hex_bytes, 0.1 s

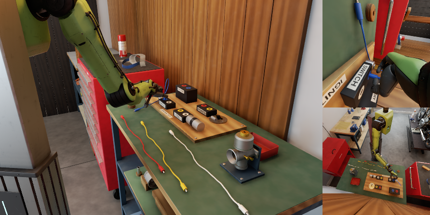R 7 451 1276, 76 46 46, -52 -1 86, 9, tips 17 30 106, 18 64 108, 6 44 73, -10 41 64. Base. Camera 518, -1 38 93, 100 3 0

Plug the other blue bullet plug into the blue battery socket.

7EE80470C7D281C810E5C800800800800800800800800800800800800800800800
